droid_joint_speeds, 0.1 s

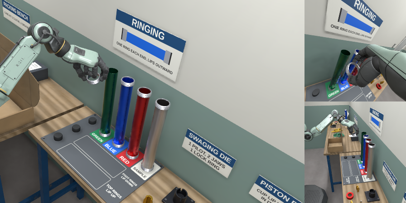R joints -22 15 113 -35 -85 52, 666 111 353, 34 4 -94, 76 -60 25, 50, tips 19 22 148, 31 92 150, 8 91 150, -13 52 67. Torso joints 790. Camera 150 -728 918, 61 57 -55, 76 -63 18

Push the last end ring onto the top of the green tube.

[0.01, 0.48, -0.35, -0.05, 0.03, -0.59, 0.69, 0.000, 0.000, 0.000, 0.000, 0.000, 0.000, 0.000, 0.000, 0.000, 0.000, 0.000, 0.000, 0.000]
